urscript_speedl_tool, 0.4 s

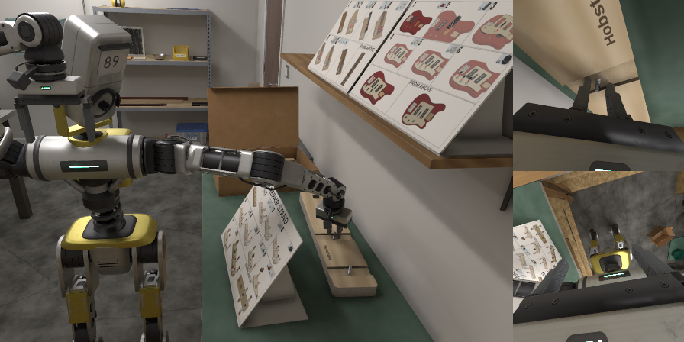R -403 271 725, 0 100 0, -99 0 -13, 110. L 297 722 1059, 18 95 25, -81 0 59, 26. Base. Camera 783, 2 42 91, 100 -4 0

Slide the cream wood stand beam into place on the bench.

speedl(in_tool([0.000, 0.000, 0.000, 0.00, 0.00, 0.00]), a=5) # right
rq_move(0) # right
speedl(in_tool([-0.001, 0.068, -0.002, 0.00, 0.00, 0.00]), a=5) # left
rq_move(195) # left
set_base([0.000, 0.001, -0.003])
